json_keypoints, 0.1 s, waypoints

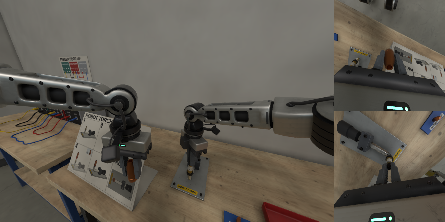R 510 4 134, 0 0 -100, -84 -54 0, 10. L 349 169 208, 0 0 -100, 0 100 0, 25. Base. Camera 131 20 478, 92 20 -34, 21 -98 0
{"right": {"points": [509.4, 3.9, 253.6, 522.6, 11.8, 133.6, 496.9, -4.5, 133.5]}, "left": {"points": [349.4, 168.4, 328.2, 349.2, 191.6, 208.3, 349.2, 146.4, 208.1]}, "base": [0.0, 0.0, 0.000]}

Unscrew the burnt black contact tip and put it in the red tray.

{"right": {"points": [508.2, 3.5, 254.5, 513.6, 12.3, 134.5, 503.7, -5.5, 134.5]}, "left": {"points": [348.9, 169.0, 328.6, 349.0, 178.9, 208.6, 349.0, 158.9, 208.6]}, "base": [-0.6, 0.0, 0.000]}
